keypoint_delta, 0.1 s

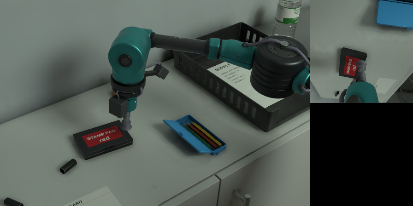R -56 623 737, -6 100 -1, 83 4 -55, 40. Camera 667, 1 60 80, 100 -1 0

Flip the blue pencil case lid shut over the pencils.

R535476502478495485485501498
